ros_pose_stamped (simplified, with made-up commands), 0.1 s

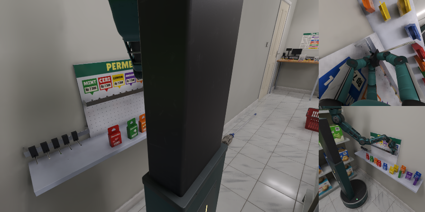R 464 -498 248, 27 -17 -95, -36 90 -27, 7, tips 0 -5 153, 19 11 152, -6 4 152. Base. Camera -264 277 508, 61 -70 -38, -76 -65 -3
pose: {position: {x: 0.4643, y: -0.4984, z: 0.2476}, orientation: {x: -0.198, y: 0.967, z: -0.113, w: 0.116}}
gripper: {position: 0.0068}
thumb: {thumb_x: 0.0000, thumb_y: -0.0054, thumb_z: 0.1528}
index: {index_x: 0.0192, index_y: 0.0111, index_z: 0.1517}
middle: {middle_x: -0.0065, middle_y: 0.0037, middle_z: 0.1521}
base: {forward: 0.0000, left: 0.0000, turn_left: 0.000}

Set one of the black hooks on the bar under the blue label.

pose: {position: {x: 0.4654, y: -0.4986, z: 0.2375}, orientation: {x: -0.197, y: 0.967, z: -0.113, w: 0.119}}
gripper: {position: 0.0000}
thumb: {thumb_x: 0.0000, thumb_y: 0.0078, thumb_z: 0.1454}
index: {index_x: 0.0041, index_y: 0.0026, index_z: 0.1444}
middle: {middle_x: 0.0081, middle_y: -0.0044, middle_z: 0.1429}
base: {forward: 0.0001, left: 0.0000, turn_left: 0.000}
